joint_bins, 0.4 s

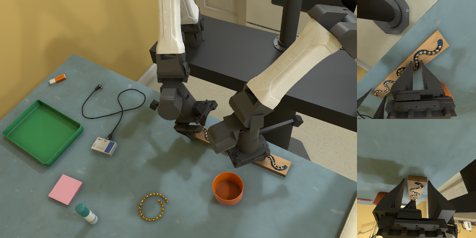R joints 23 21 119 27 63 -64, 369 -120 815, 1 50 -87, -100 -1 -1, 58. L joints 35 38 88 53 90 -4, 368 87 826, 0 0 -100, 63 78 0, 22. Camera 800 237 1650, -43 -42 -80, -52 84 -16

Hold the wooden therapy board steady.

128 128 129 127 128 128 182 128 128 128 128 128 128 58
